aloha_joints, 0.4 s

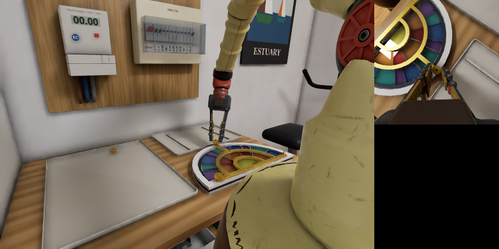R joints 49 46 23 65 8 66 -164, 464 -450 62, -12 34 -93, 94 33 0, 26. Torso joints 292. Base. Camera 92 251 361, 57 -76 -30, -80 -60 0
[0.863, 0.801, 0.401, 1.132, 0.143, 1.152, -2.857, 0.19, 0.292, 0.000, 0.000, 0.000]

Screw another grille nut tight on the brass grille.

[0.862, 0.797, 0.404, 1.137, 0.141, 1.145, -2.854, 0.26, 0.292, 0.000, 0.000, 0.000]
